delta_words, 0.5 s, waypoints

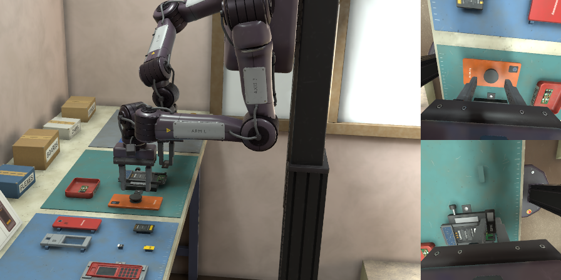R -116 716 1697, 0 100 0, 100 0 -9, 19. L -188 722 1523, 0 100 1, -100 0 9, 58. Base. Camera 775, 1 36 93, 100 -3 0

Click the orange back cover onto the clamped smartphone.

R left 13 down 15 near 45 tipaway 0 close 19 L left 1 down 3 near 2 tipaway 0 B500500500
